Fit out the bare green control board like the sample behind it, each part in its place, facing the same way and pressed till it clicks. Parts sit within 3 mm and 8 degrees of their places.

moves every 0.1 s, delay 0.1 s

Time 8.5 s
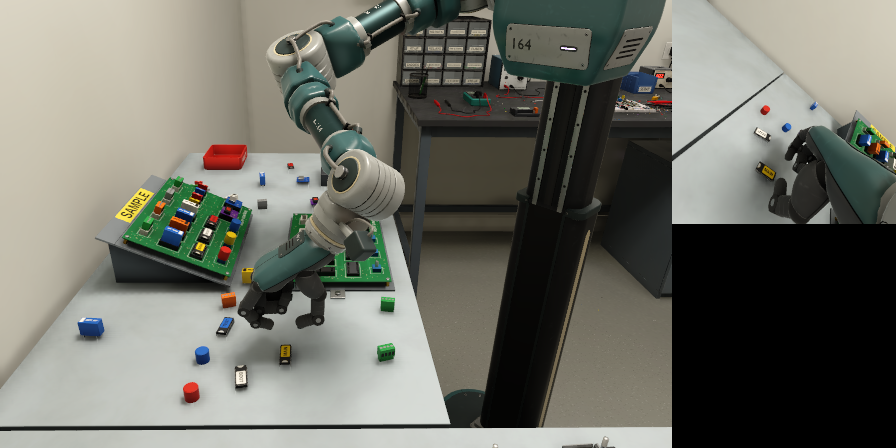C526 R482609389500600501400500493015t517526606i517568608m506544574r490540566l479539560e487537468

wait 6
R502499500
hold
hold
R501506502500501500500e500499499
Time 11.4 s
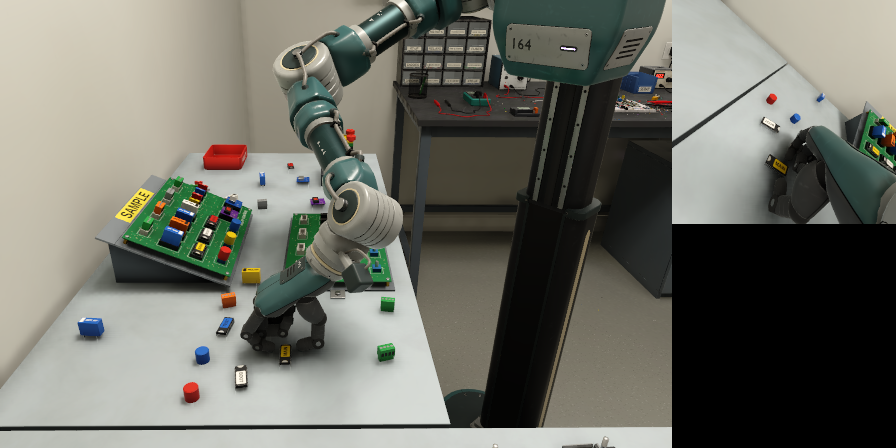C526 R482618390500600501400500495015t517526606i517568608m506544574r490540566l479539560e490541467

hold
Ri500495500
Ri500495500
Rt500501500i501495500
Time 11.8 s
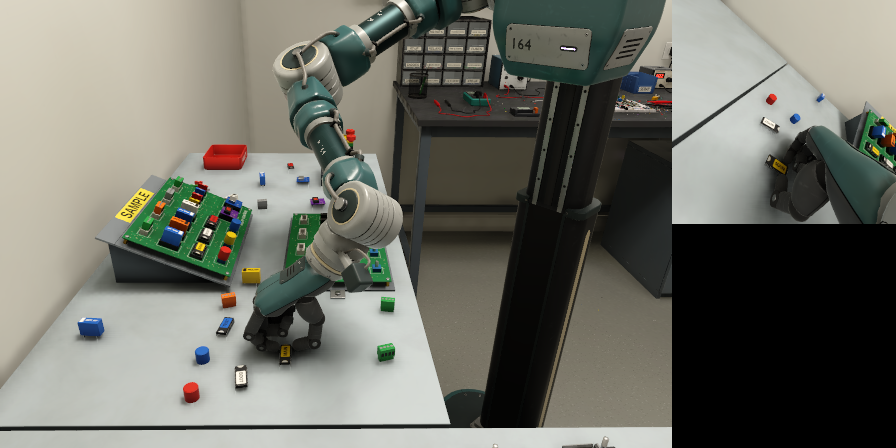C526 R482618390500600501400500495007t517531606i518562608m506544574r490540566l479539560e490541467

Rt500503500i501495500
Rt500504500i501495500
Rt500501499i500499499
Rt500503497i500497497m500500498r500500498l500500498
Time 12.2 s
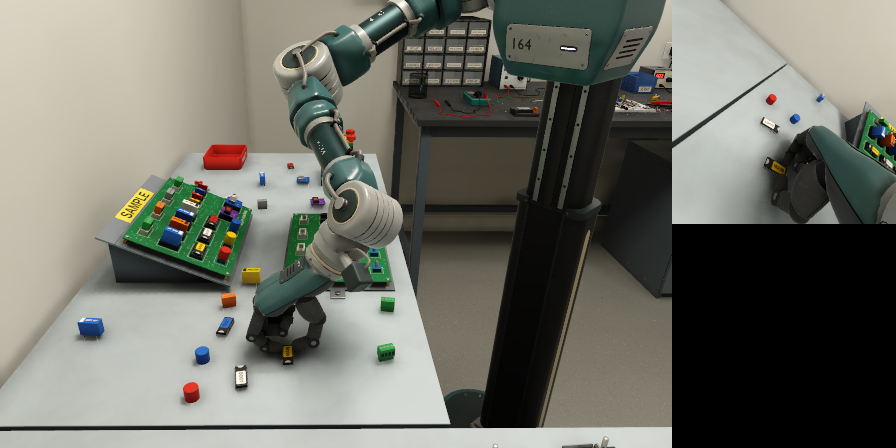C526 R482617390500600501400500495004t517532607i519558609m506544574r490540566l479539560e490541467

R501499500t501504497i501496497m500500497r500500497
R501495500m500500497r500500497l501500497
R502489501m500500497r500500497
R504482504m500500497r500500497l501501497
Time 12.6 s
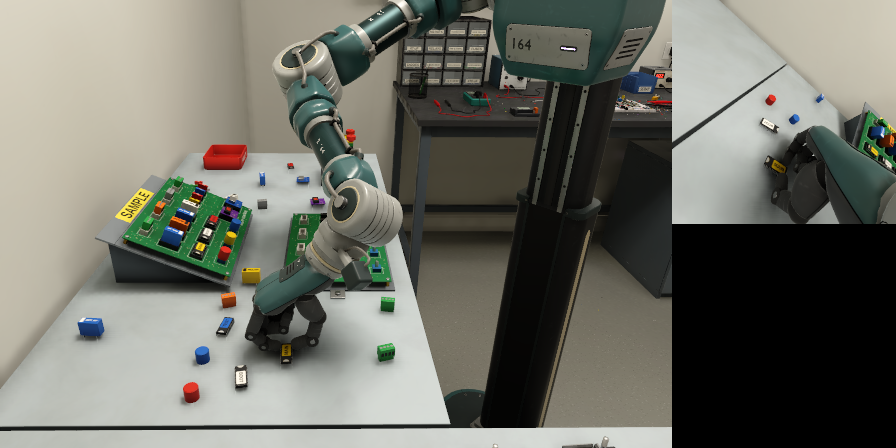C526 R482617390500600501400500495004t518533606i519559608m506544571r490540563l479539557e489541467

R506476509m500500497r500500497e490488509
R511475522e487488517
R517477534500501500500m500500497r500501497l500500498e487491526
R522484543e489496531
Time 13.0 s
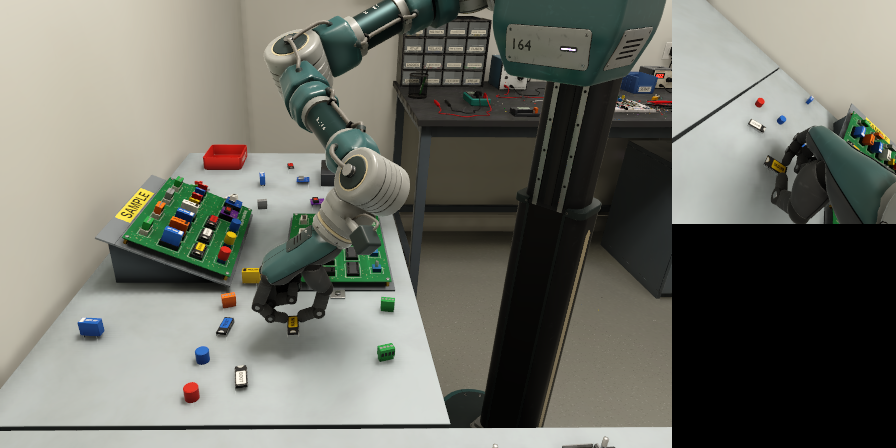C526 R485607396500600500400500495004t518533606i519559608m506544568r490540560l479540554e486537471

R524490547500501500500m500500497r500501498l500500498e492499531
R524497548501501500500e494502532
R524499548m500501498r499501498l500501499e496503532
R524502547500501500500e498504531
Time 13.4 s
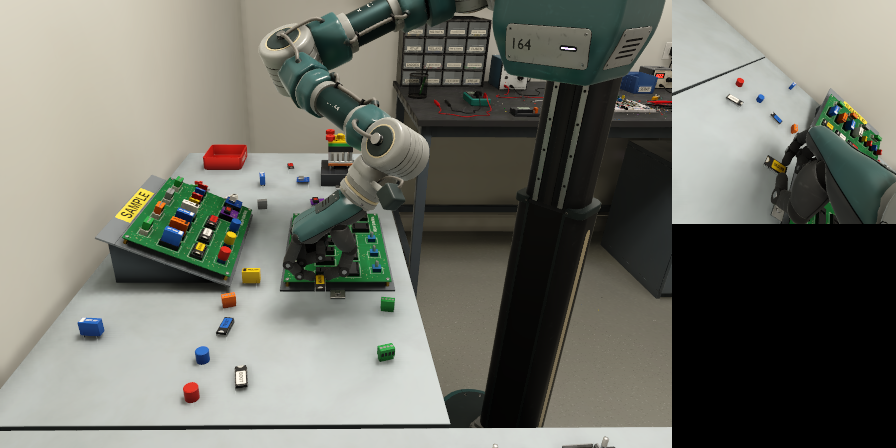C526 R494604415500600500400500496004t518533606i519559608m506544564r490541557l479540552e482536485

R524504547e500505531
R523510545501502500500m500500499r500501499l500501499e502507528
R521515540e504509525
R515515528e504507517
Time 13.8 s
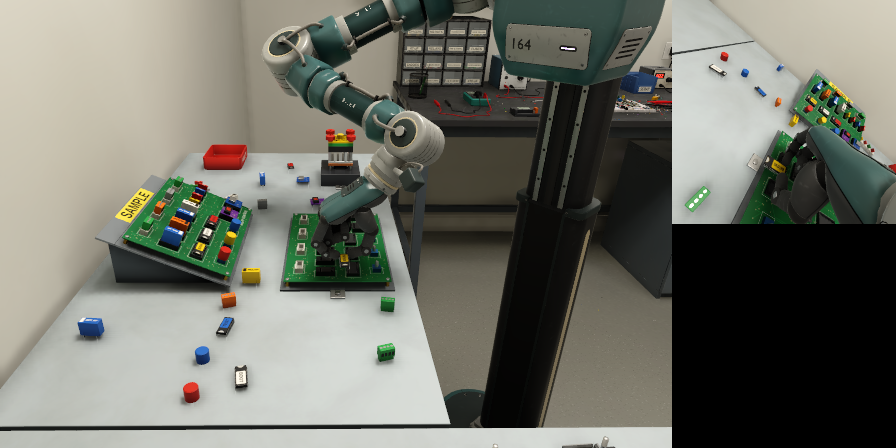C526 R504607434500600500400500498004t518533606i519559608m506545563r490542556l478542551e482538497

R509512516
R504507506500500500500
hold
hold
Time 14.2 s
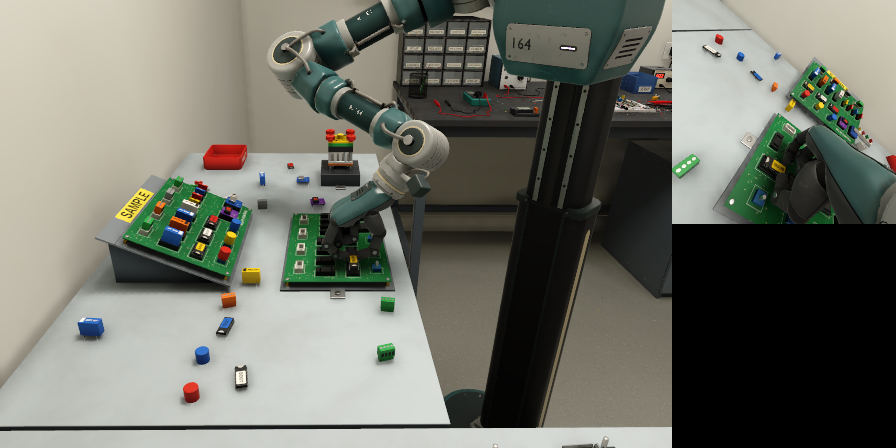C526 R507611440500600500400500498004t518533606i519559608m506545562r490543556l478542551e483541502

hold
R501500499500501500500
R501502499500503500500
R501503499
R501503500
R501502500
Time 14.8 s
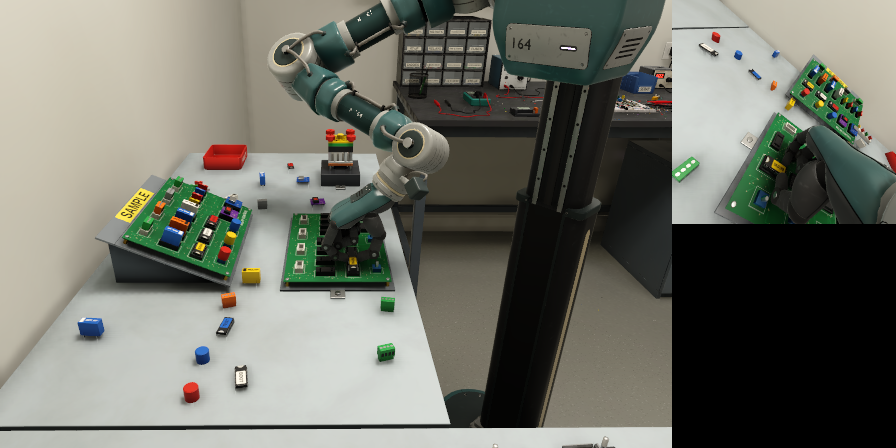C526 R506612440500600500400500501004t518533606i519559608m506545562r490543556l478542551e484541501

R502503500
hold
hold
hold
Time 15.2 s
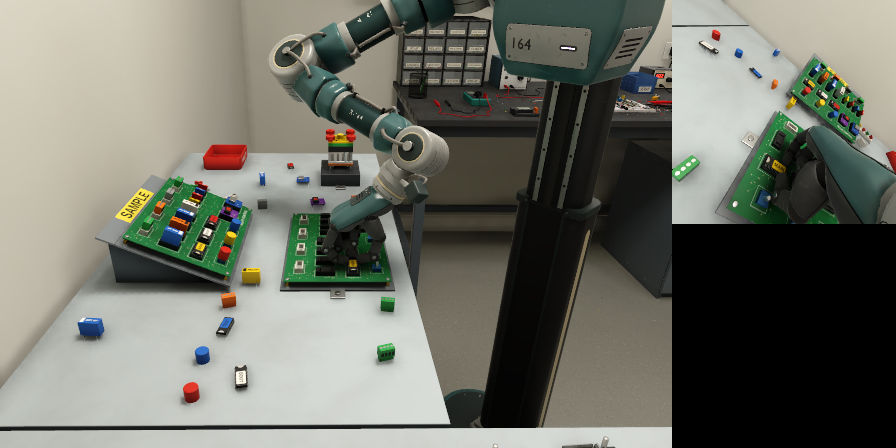C526 R506613440500600500400500501004t518533606i519559608m506545562r490543556l478542551e484542501

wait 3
R502500499
hold
hold
Rt499502499i500496498
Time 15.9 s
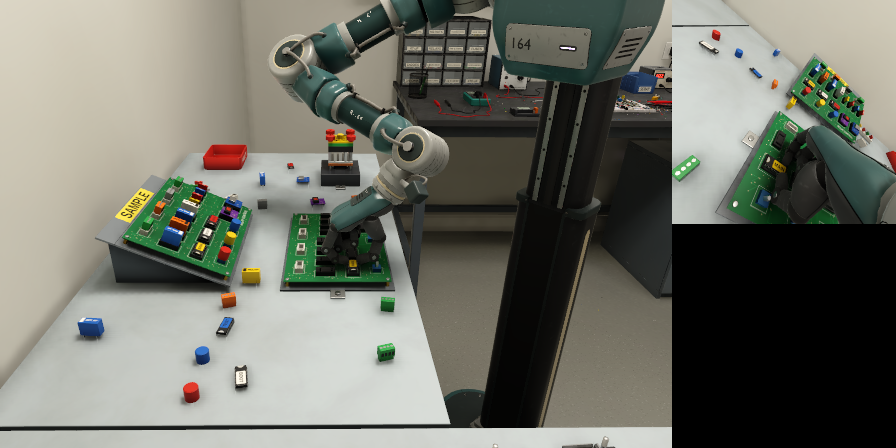C526 R506613440500600500400500501004t518533606i519559608m506545562r490543556l478542551e484542501

Rt500501499i500498499
Rt500499500i500501500
Rt500498500
Rt500497500i500502500
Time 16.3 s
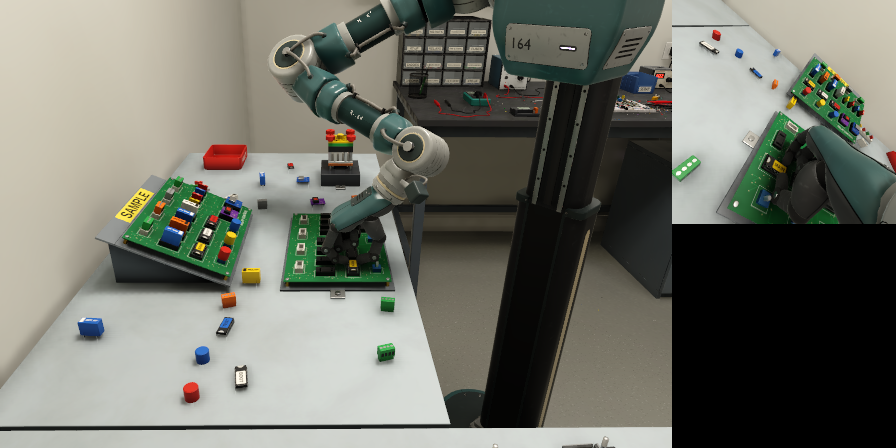C526 R507613439500600500400500501004t518533606i519560608m506545562r490543556l478542551e484542501

Rt500497500i500503500
Rt500497500i499505500m500499504r500498502l500499501
Rt500499500m500498507r500498506l501498505
Rm500499508r500499505l500499504
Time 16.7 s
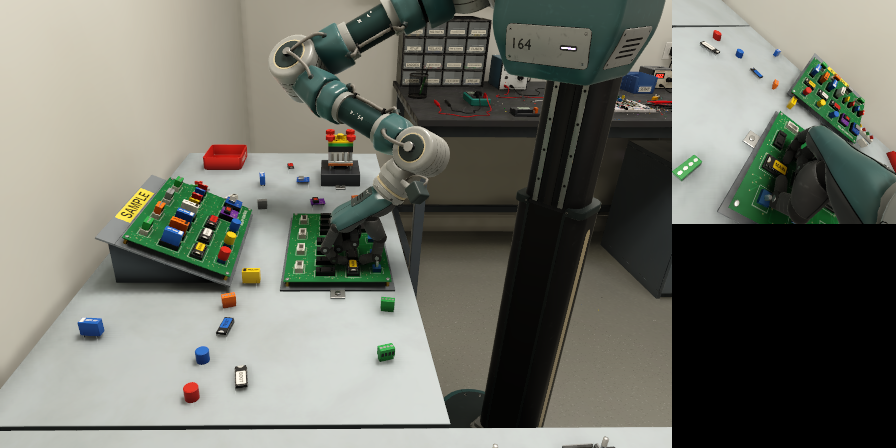C526 R507613439500600500400500501010t518529606i518563608m506544563r490542556l478541551e484542501

Rm500500506r500500503l500499503
Rm500501504r500501504l501498503
R501498500m500500503
R501496500i500500499m500500502r500500502l501499502
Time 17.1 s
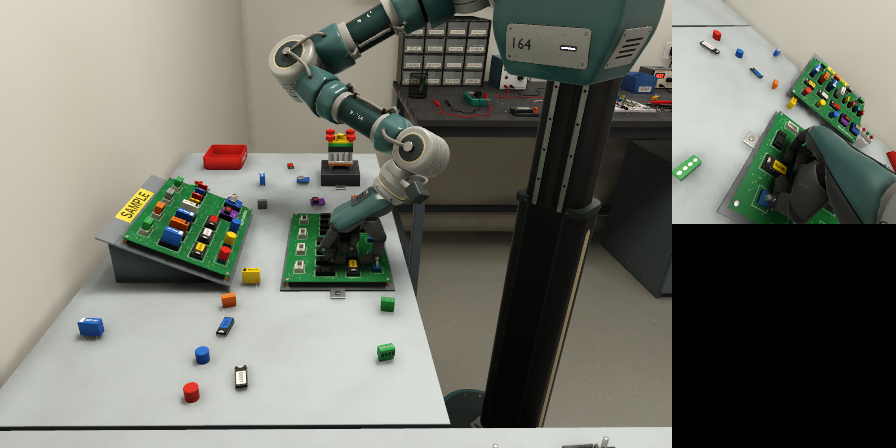C526 R507613439500600500400500501011t518529606i518566608m506543572r490541562l478539556e484542501

R501494500r500500502l500500501
R502494500l500501501
Rr500499501
Rr500499501l500501501
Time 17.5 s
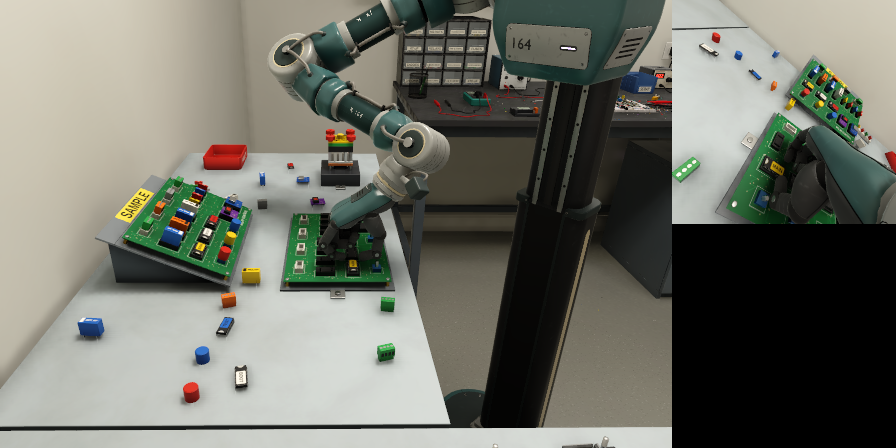C526 R507611439500600500400500501011t518529606i518566607m506543574r490541565l479538558e484541501

hold
hold
Rt499505500i500495500
hold
Rt500504500i500495500
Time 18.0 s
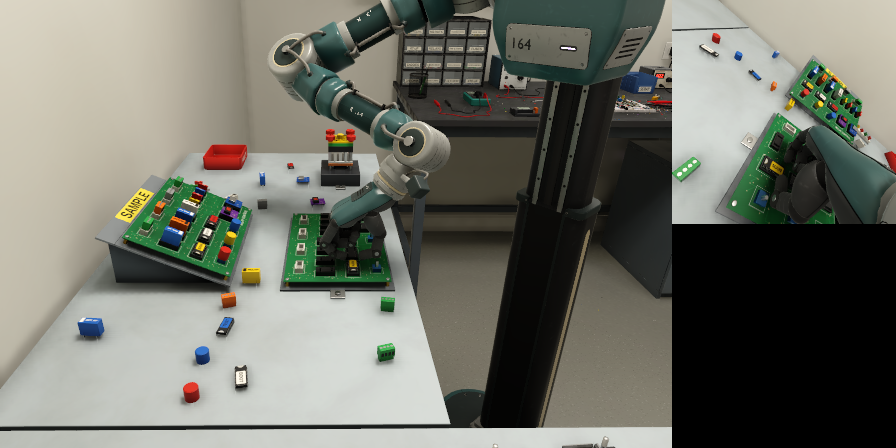C526 R507611440500600500400500501007t517531606i518563608m506543574r490540566l479539559e484541501

Ri500495500
R501499500i500495500
Rt500501500i501495500
Rt500503500i501495500
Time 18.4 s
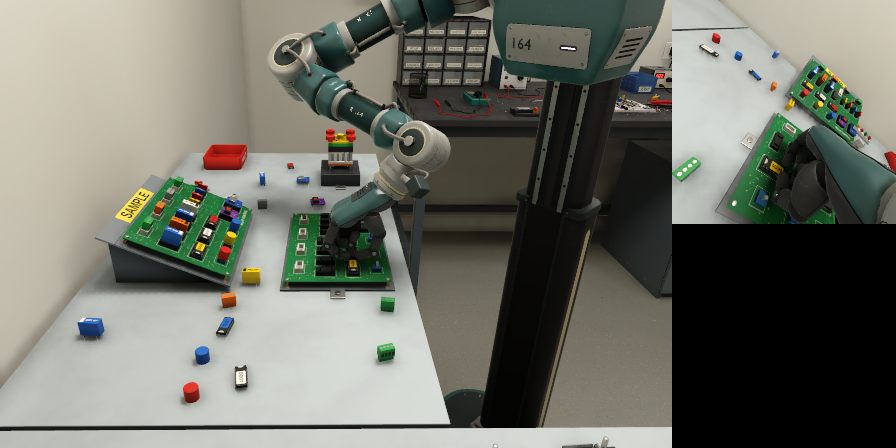C526 R507611440500600500400500501001t518534606i518557608m506543574r490540566l479539559e484541501

Rt500503500i501495500
Rt500503500i500496500
Rt500503500
R501500497t500503500
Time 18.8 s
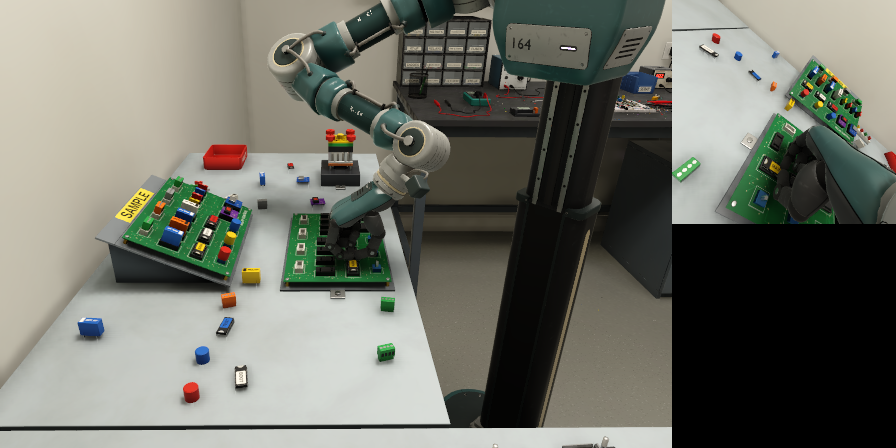C526 R507611440500600500400500501000t518537606i519552608m506543574r490540566l479539559e484541501

R500501493t500504500
R500502491t500505500
R500503494t500502498i500497498m500500499r500500499l500500499
R501505498i501496498m500500497r500500497l500500498
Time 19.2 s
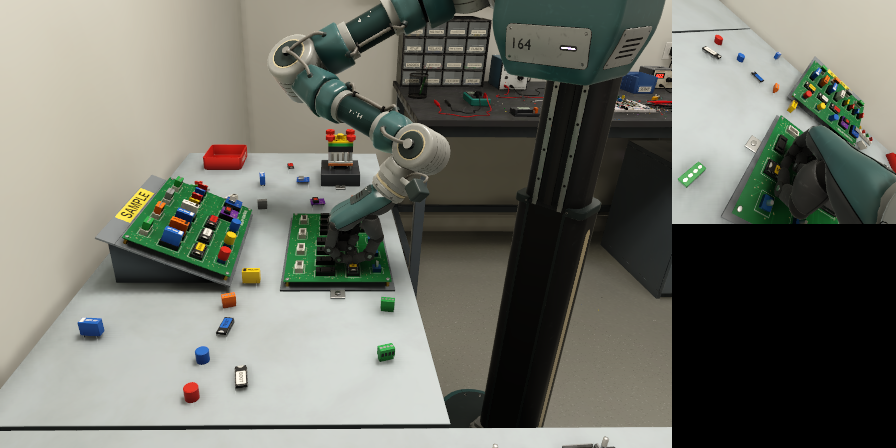C526 R506611437500600500400500501000t517541607i519552609m506543574r490540566l478539559e484542500

R501507500t501502498m500500497l501500497
R502508501m500500497r500500497
R503511500t501505498i501496498r500501498l500501498e501502498
R503514500t501510495i501491495m500500497r500501498
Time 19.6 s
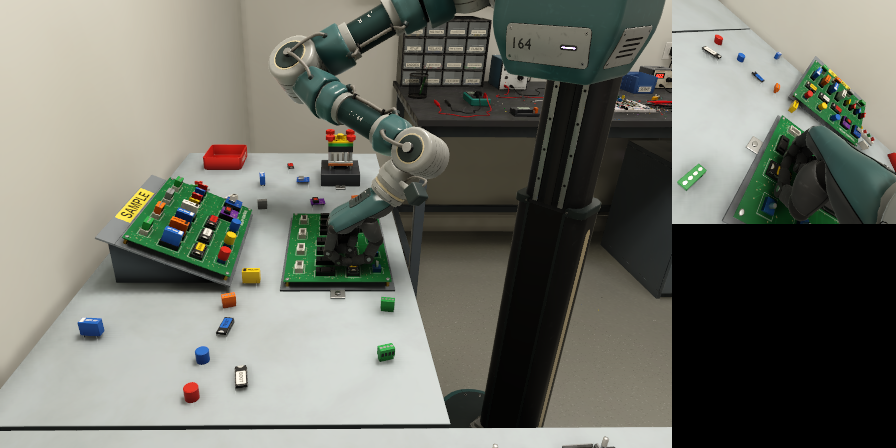C526 R506613437499600500400499501000t518540605i520551606m507543570r490540562l479539556e484542500

R503515500t502515492i502486492m500500497r500500497l500501498
R503515500m500500497r500500497l500501498
Rm500500497l500501498
R502512501m500500497r500501498l500501498
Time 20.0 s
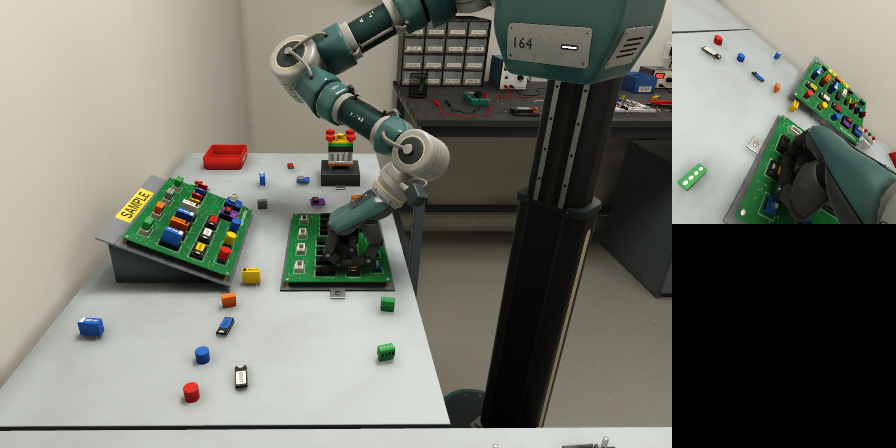C526 R506613437499600499400499502000t517541604i520551605m507544567r490541559l478541554e484542499

R502507501r500501498l500501498
R503503501m500501498
R503500500r499501498
R503500500
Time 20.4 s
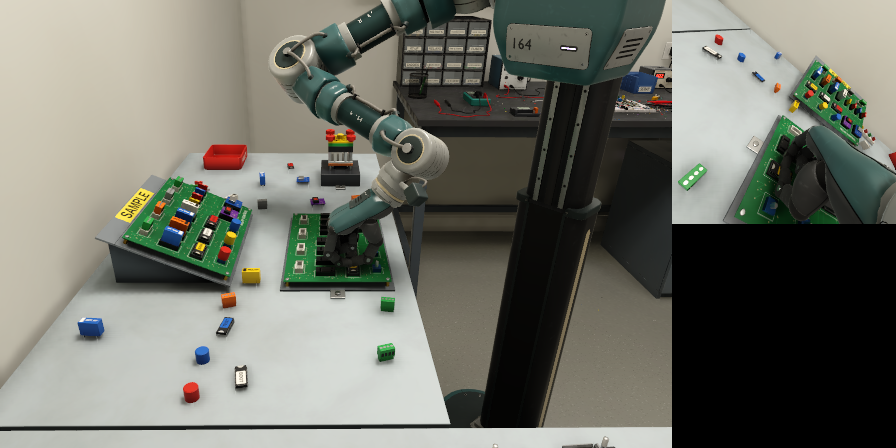C526 R506613437500600499400500501000t517541605i520550606m507544564r490542557l478542552e484542499

R503500500m500501499
Rr500501499l500500499
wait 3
R501500500
Re505508508
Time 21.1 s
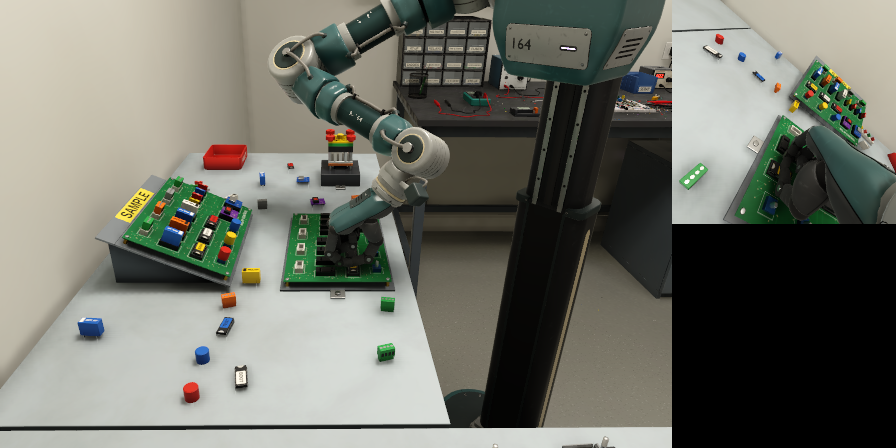C526 R506613437500600500400500501000t517541606i520550607m507545563r490543555l478542551e484542499

R502500500t502509495i502492495m500501498r500501498l500501499e512520517
R502500500t501504497i501497497m500501497l500501498e519528523
Rt501500499i501500500m500500499r500501499l500500499e522529523
Rm500499503r500499502l501499502e524528522
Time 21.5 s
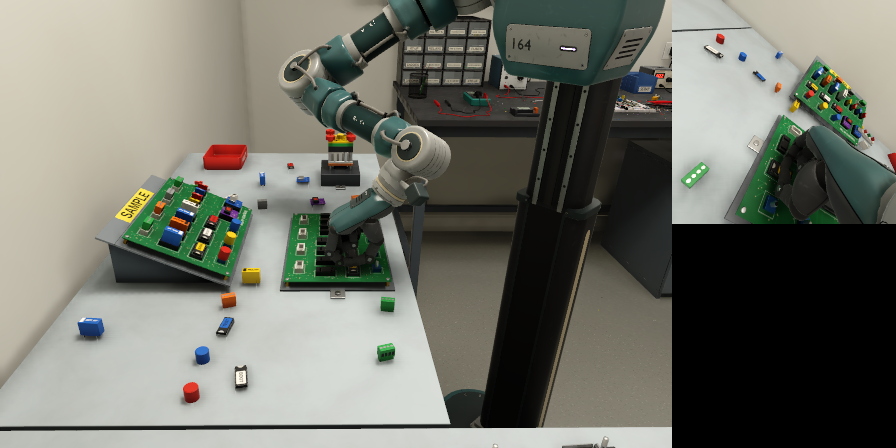C526 R506612437500600500400500501000t517540606i520551607m507546560r490544554l477543549e488549504

Rm500498505r500498504l501498504e526527520
Rt500501499m500499505r500498504l501498504e528527519
Rr500499503e530526517
Rm500500502r500500502l501499502e532525515
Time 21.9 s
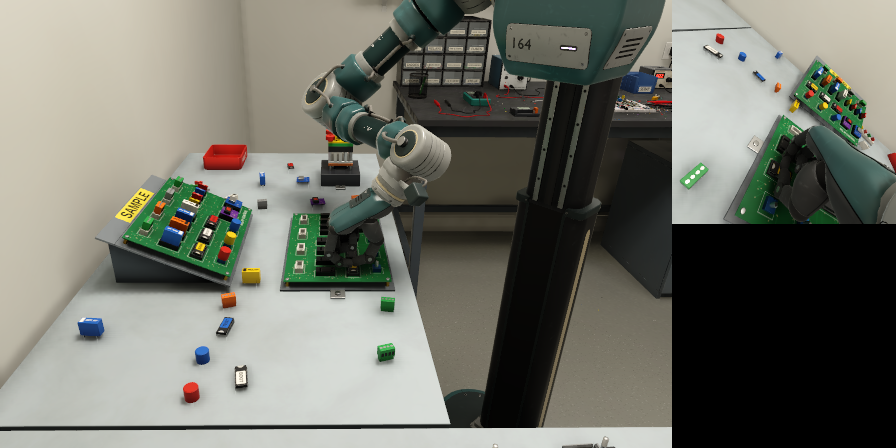C526 R506612437500600501400500501000t517539606i520551607m507544566r490542558l478541553e499560512

Rm500499502e534524513
Rr500500501e537524511
Re540523509
Re542522507
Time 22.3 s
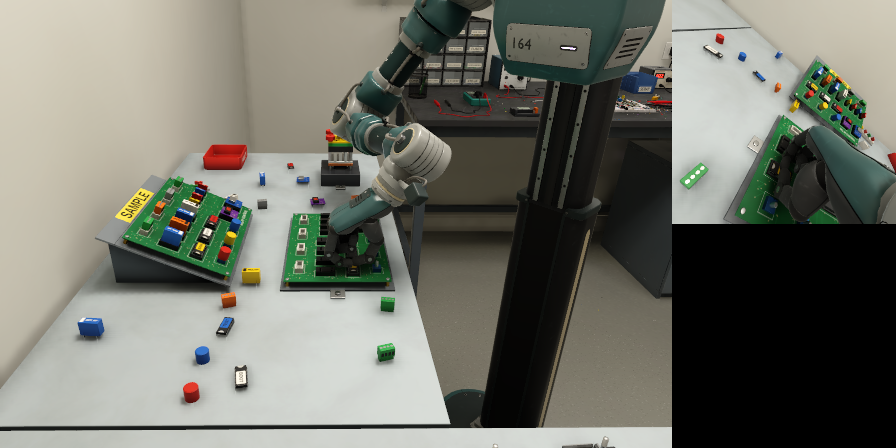C526 R506612437500600501400500501000t517539605i520551607m507544568r490542560l479540554e513571517

Re544521505
Re546519502
Re545516499
R501500500e530510499
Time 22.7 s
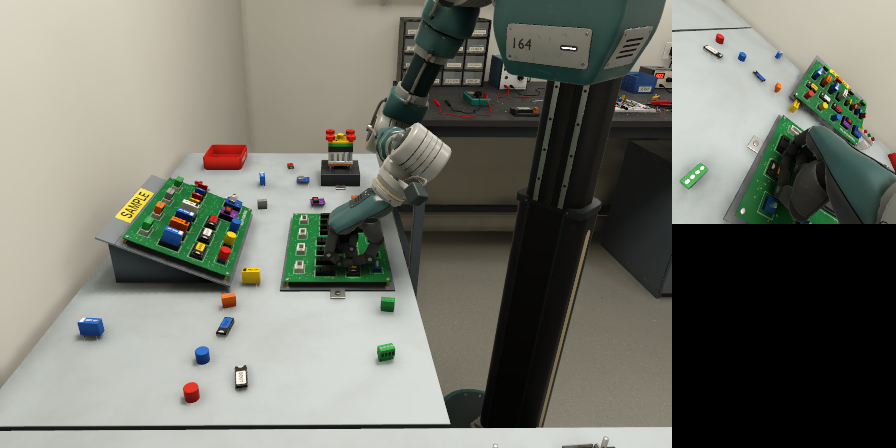C526 R506612437500600501400500501000t517539605i520551607m507544568r490542560l479540555e531579518

hold
hold
hold
hold
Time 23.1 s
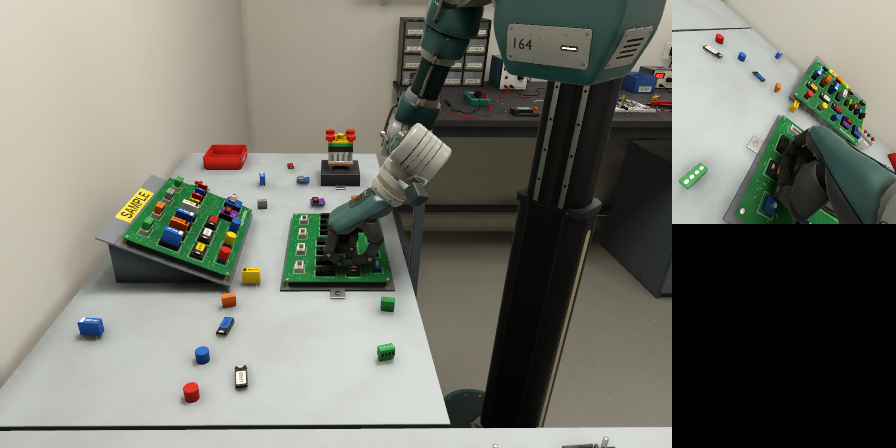C526 R506612437500600501400500501000t517539605i520551607m507544568r490542560l479540555e539582518

R501495500t501501500
R501489503499499500500t500493502i499508501m500500502r500500502l500500502
R498485511499496500500t498483502i498520501m500500505l500499504
R495485523500492500500t498480501i496525500m500500506r500500502l500499504
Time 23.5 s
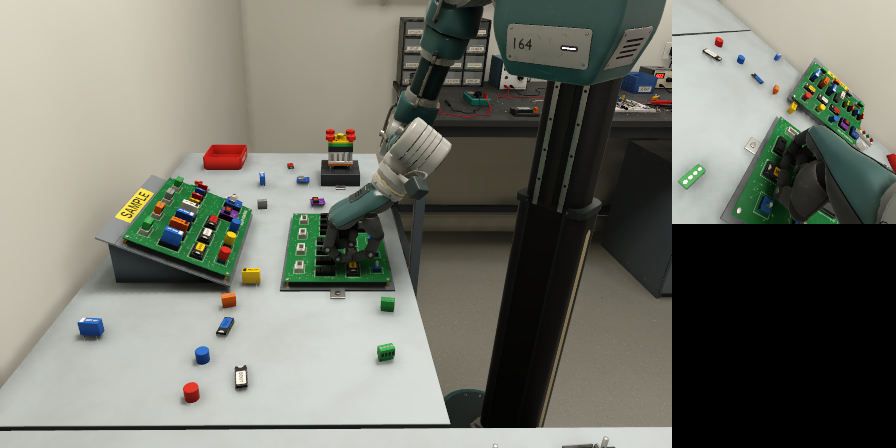C526 R506610438500600500400500500000t517535607i520556608m507543569r490542561l479540556e538582518

R491490537500487500500t499484501r500500502
R488495547500484500500t500492499r500500502e481460569
R487499553500481500500r500500502e477443578
R487499554500481500500e475428576
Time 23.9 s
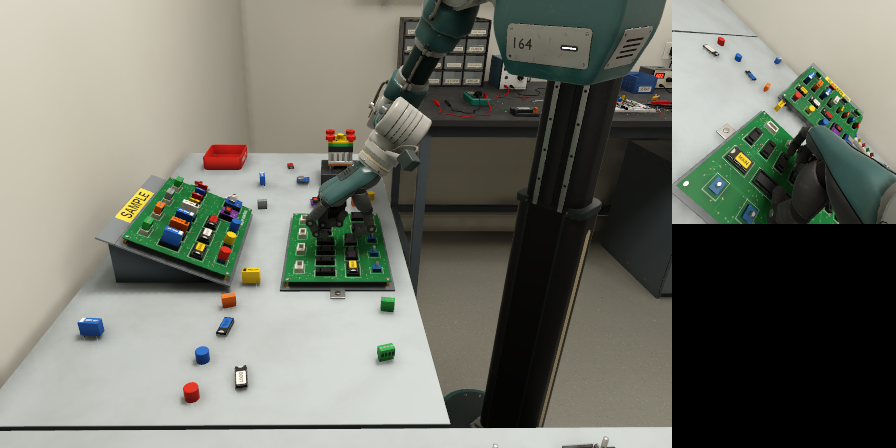C526 R501606454500600500402500481029t516516607i516577608m507543574r490541564l478539559e533572537

R488499552500481500500r500499501e473416566
R488499548500483501500r500499501e469406552
R490499538500486500500e471416531
R493499526500490500500e475435513
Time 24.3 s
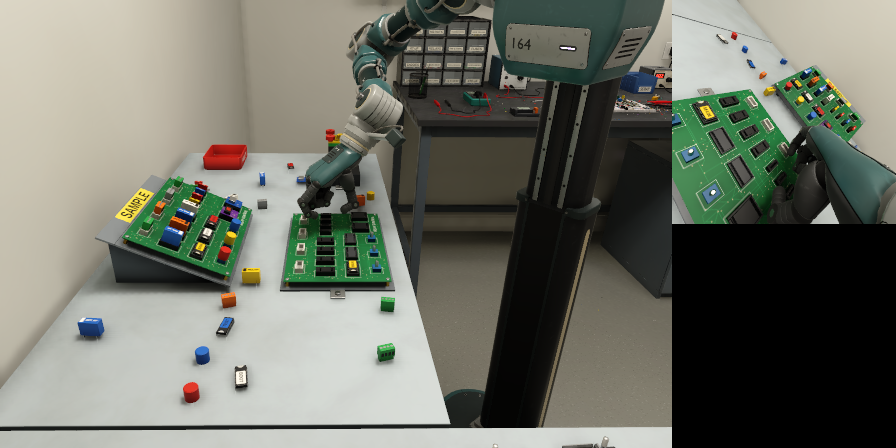C526 R496606475499600500410499456029t516516607i516578608m507543574r490541565l478539559e522540564

R495500518500493500500e474447501
R497500514500494500500e482459500
R497500514500494500500e503476508
R497501516501494500500e534501520
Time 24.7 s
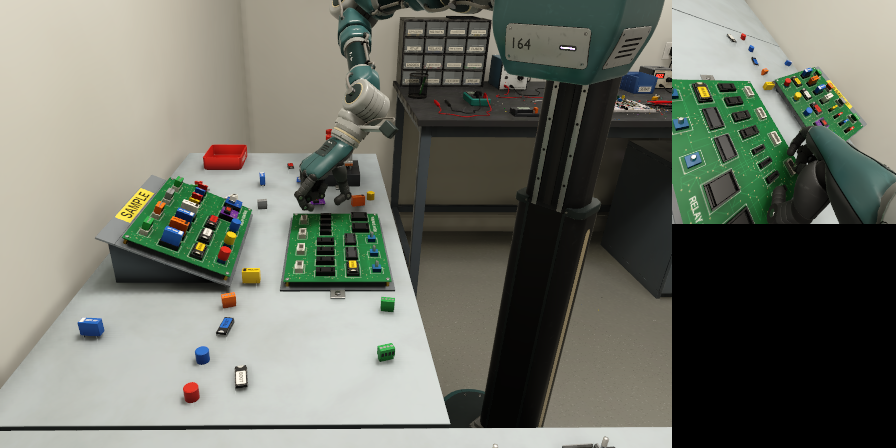C526 R494606482500600500415500447029t516516607i516578608m507543574r490540565l478539559e513517567

R496501521501493500500e561518527
R495500526500491500500e576524526
R494499531500489501500e579523519
R492499532500488501500e568520510
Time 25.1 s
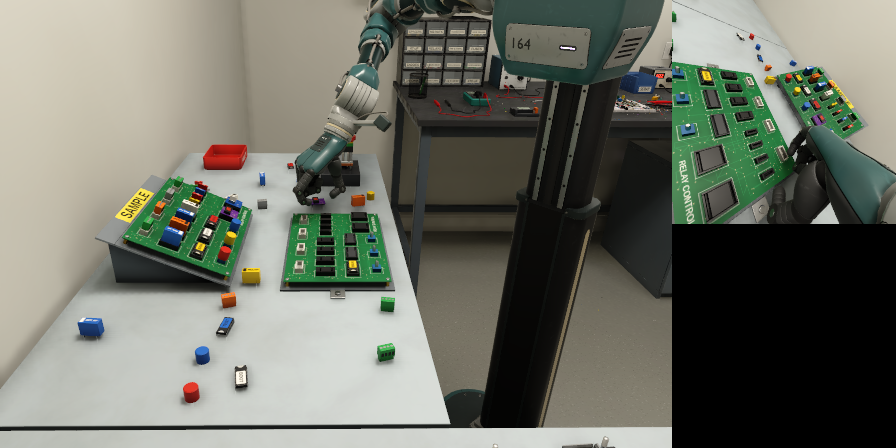C526 R492606491501600500422501437029t516516607i516578608m507543574r490540565l478539559e533521576

R491500533500487501500e554516503
R491500534500487500500e540510500
R491500535500486500500e529508498
R490500539500484500500e519505498
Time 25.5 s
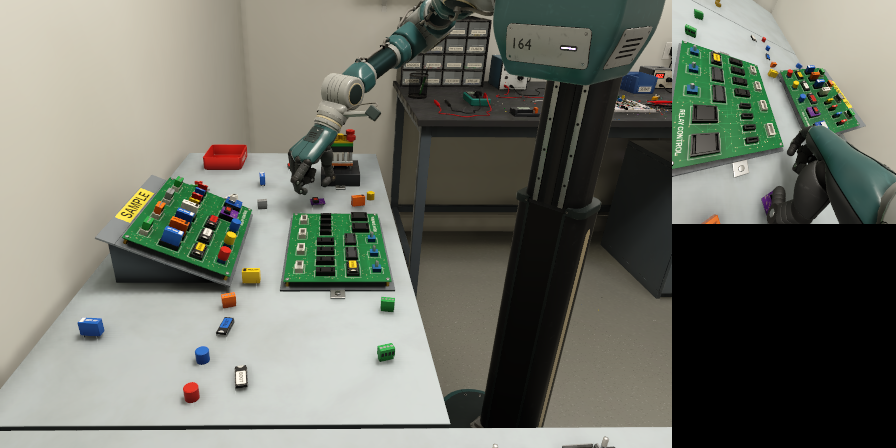C526 R488606506500600500434500425029t516516607i516578608m507543574r490540566l478539559e557528578

R488500544500482500500e513507497
R487499548500481500500e510517493
R486499550500480500500e506527489
R486499551500479500500e497532486
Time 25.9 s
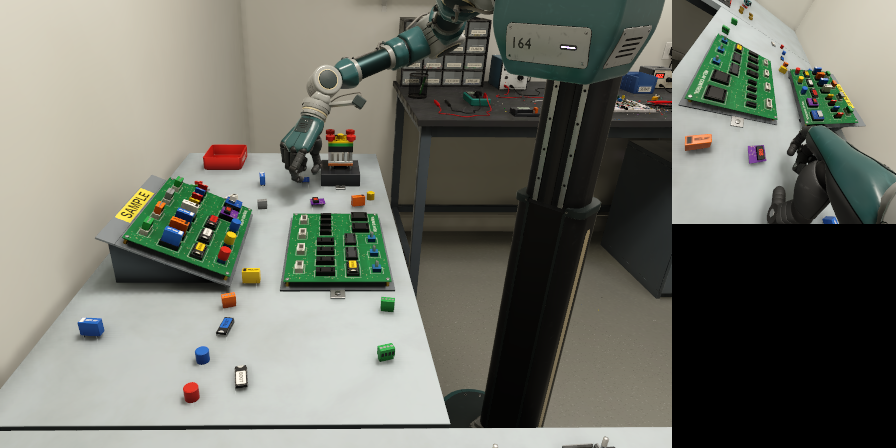C526 R483606525500600500454500411029t516516607i516578608m507543574r490540566l478539559e564532577

R486499552500479500500e487531486
R486500552500479500500e477527486
R486500553501479500500e467513493
R485501553501479500500
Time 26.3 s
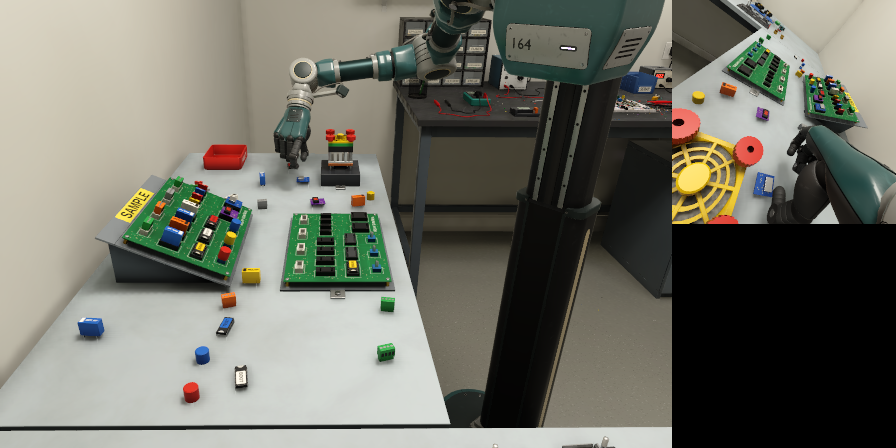C526 R477606547499600499481499402029t516516607i516578608m507543574r490540566l478539559e561545571

R485504553501480500500
R486510549502481500500
R488517542502484500500e449487496
R492518530502488500500e458489494
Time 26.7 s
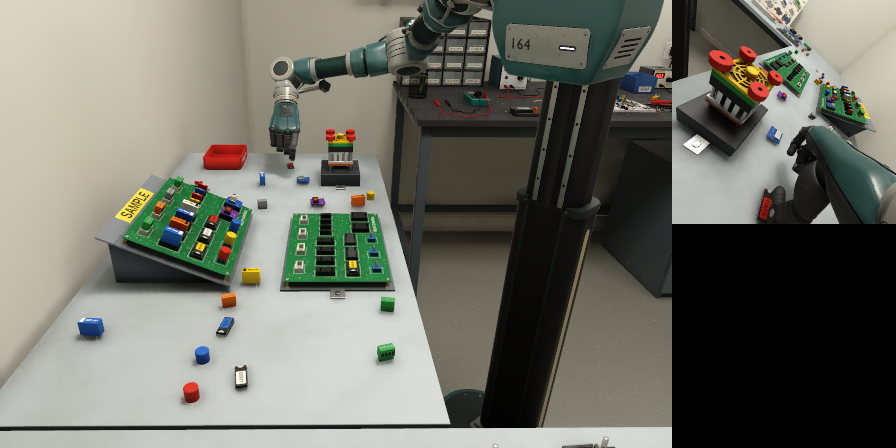C526 R472609568499600499508499400029t516516607i516578608m507543574r490540566l478539559e544542571

R496515518502493500500
R499509507
R501503502501499500500
R501500499
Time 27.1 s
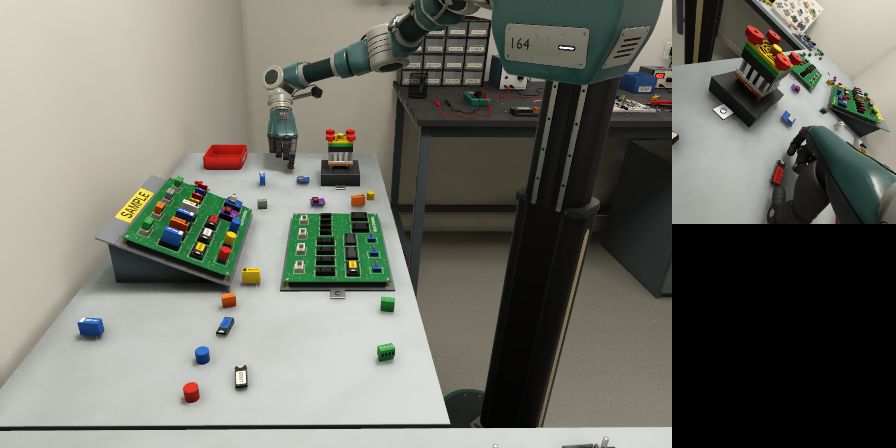C526 R470614575500600500516500401029t516516607i516578608m507543574r490540566l478539559e533540569

hold
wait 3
R500499497
hold
hold
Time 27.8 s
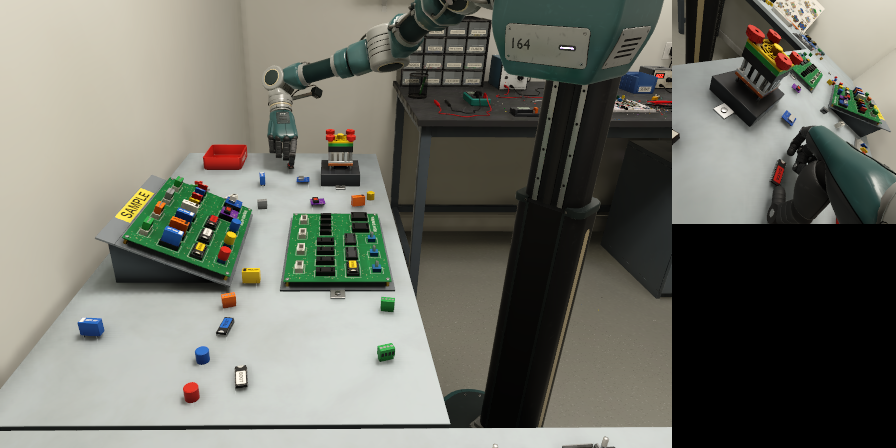C526 R469614575500600500517500401029t516516607i516578608m507543574r490540566l478539559e532540569

hold
R501502499500499500500
R501506500500498500500
R501508499
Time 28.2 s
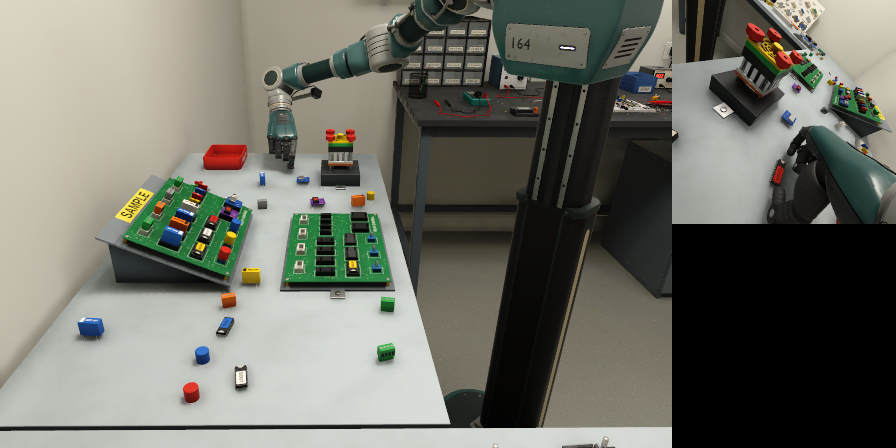C526 R469615575500600500518500402029t516516607i516578608m507543574r490540566l478539559e532540569

R501508498
R501506498
R501504499
hold
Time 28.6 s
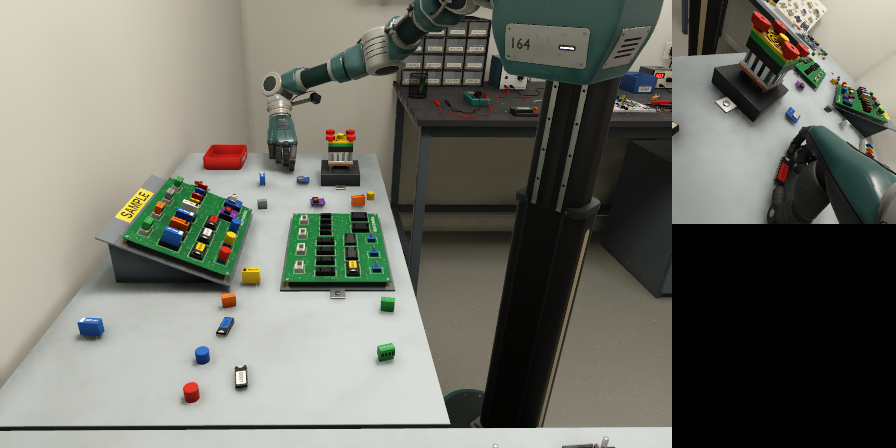C526 R469619575500600500518500402029t516516607i516578608m507543574r490540566l478539559e530541567

hold
R501498499
R501495499
hold
R502497498
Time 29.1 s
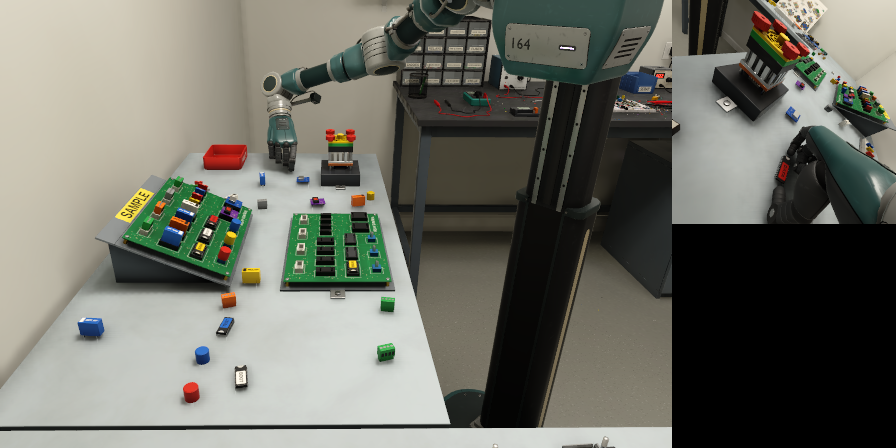C526 R469618576500600500518500402029t516516607i516578608m507543574r490540566l478539559e530541567

hold
hold
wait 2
Rt501505500i501495500
hold
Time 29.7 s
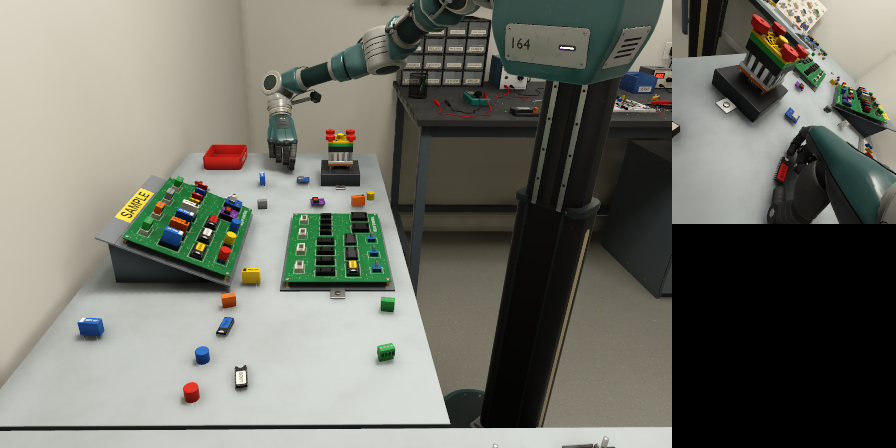C526 R469618576500600500518500402029t516516607i516578608m507543574r490540566l478539559e530541567

Ri500495500
Rt500503500i500495500
Ri500495500
Ri500495500
